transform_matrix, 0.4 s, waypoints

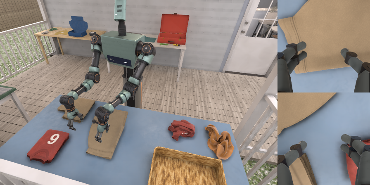R 594 -114 868, 0 12 -99, 100 1 0, 72, tips 0 -45 145, 12 44 146, -12 44 146. L 592 125 868, 0 -13 -99, -100 -1 0, 72, tips 0 45 146, 12 -44 146, -12 -44 147. Base. Camera 1101 645 1761, -73 -34 -59, -43 90 1
right matrix: -0.005 1.000 -0.001 0.594 0.993 0.005 0.116 -0.114 0.116 -0.001 -0.993 0.868; gripper: 0.072; thumb: 0.000 -0.045 0.145; index: 0.012 0.044 0.146; middle: -0.012 0.044 0.146
left matrix: 0.005 -1.000 0.005 0.592 -0.992 -0.006 -0.125 0.125 0.125 -0.004 -0.992 0.868; gripper: 0.072; thumb: 0.000 0.045 0.146; index: 0.012 -0.044 0.146; middle: -0.012 -0.044 0.147
base: 0.000 0.000 0.000

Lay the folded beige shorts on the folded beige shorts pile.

right matrix: -0.005 1.000 -0.002 0.596 0.993 0.005 0.118 -0.115 0.118 -0.002 -0.993 0.868
left matrix: 0.005 -1.000 0.004 0.593 -0.992 -0.006 -0.123 0.124 0.123 -0.003 -0.992 0.867; gripper: 0.073; middle: -0.012 -0.045 0.147
base: -0.093 -0.051 0.149
